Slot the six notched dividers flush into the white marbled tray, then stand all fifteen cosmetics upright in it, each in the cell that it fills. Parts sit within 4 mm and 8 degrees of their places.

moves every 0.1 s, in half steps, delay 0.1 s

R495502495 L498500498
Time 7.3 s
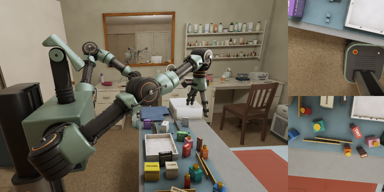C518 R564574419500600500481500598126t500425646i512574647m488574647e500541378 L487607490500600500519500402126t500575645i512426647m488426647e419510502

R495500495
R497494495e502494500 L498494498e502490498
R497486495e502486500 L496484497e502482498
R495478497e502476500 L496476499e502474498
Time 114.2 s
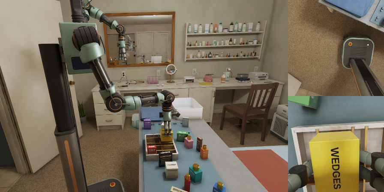C518 R536635468500600500502500400052t500465645i512534646m488534646e461572439 L457527591500600500537500407126t500575645i512426647m488426647e388430590

hold
hold
R500504498
R499508496500502500500
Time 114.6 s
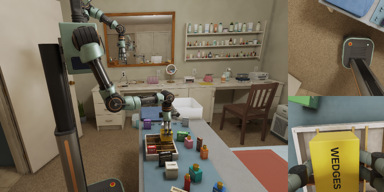C518 R535635468500600500502500400052t500465645i512534646m488534646e461572439 L457527591500600500537500407126t500575645i512426647m488426647e388430590

R499510496
R498512498
R498512500
R498512500
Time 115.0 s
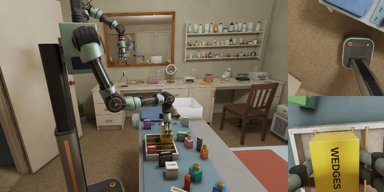C518 R536637468500600500502500400052t500465645i512534646m488534646e461572439 L457527591500600500537500407126t500575645i512426647m488426647e388430590

R498508498
hold
hold
R498502500
R500512500
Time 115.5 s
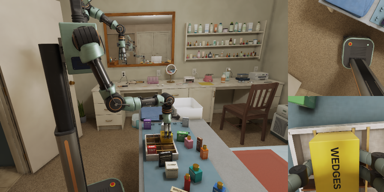C518 R536638468500600500502500400052t500465645i512534646m488534646e461572439 L457527591500600500537500407126t500575645i512426647m488426647e388430590

R500522500
R500528498
R498526498t500507499i500495499m500495499
R498516498t500502500i500498500m500498500
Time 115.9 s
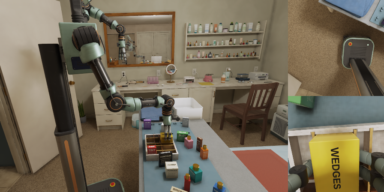C518 R536643468500600500502500400052t500465645i512534646m488534646e462571440 L457527591500600500537500407126t500575645i512426647m488426647e388430590

R498508498t500499500i500501500m500501500
Rt500498500i500502500m500502500
Rt500497500i500503500m500504500
Rt500496500i500504500m500504500
